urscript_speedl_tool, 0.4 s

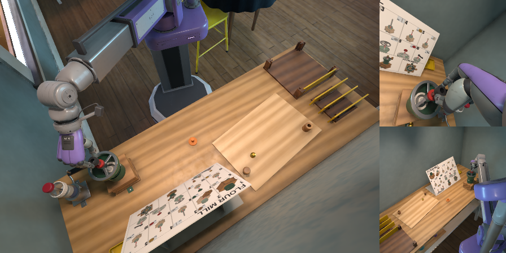R -356 579 159, -3 100 -2, -3 -2 -100, 2, tips 17 32 121, 15 66 123, 7 33 70, -8 28 64, -17 31 56. Base. Camera 843, -7 91 42, 100 8 0

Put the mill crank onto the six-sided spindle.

speedl(in_tool([0.002, 0.000, 0.024, -0.02, 0.00, 0.00]), a=5)
rq_move(255)
set_thumb([0.000, 0.000, 0.000])
set_index([0.000, 0.000, 0.000])
set_middle([0.000, 0.000, 0.000])
set_ring([0.000, 0.000, 0.000])
set_little([0.000, 0.000, 0.000])
set_base([0.000, 0.000, 0.000])
